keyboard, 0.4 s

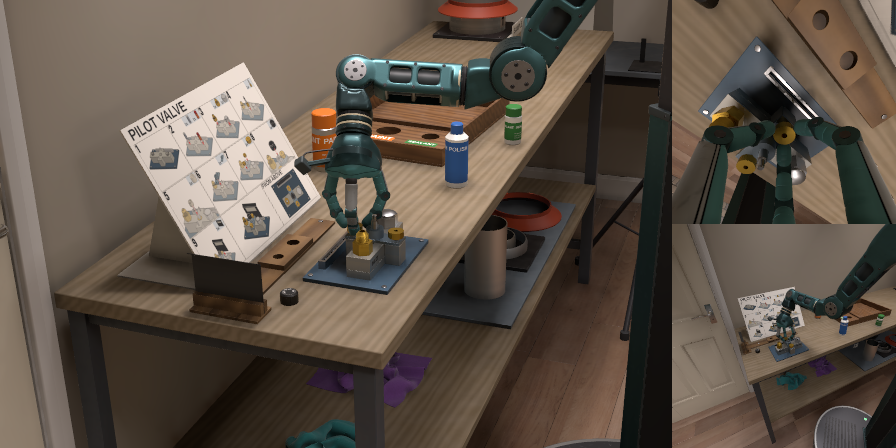R 8 716 1625, 0 100 0, 13 0 99, 26, tips 0 -21 150, 20 11 151, -17 10 151. Base. Camera 1636, -1 40 91, 100 3 0

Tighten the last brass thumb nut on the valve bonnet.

> q29 x1 thumb 0 0 2 index -2 -1 1 middle 0 0 2
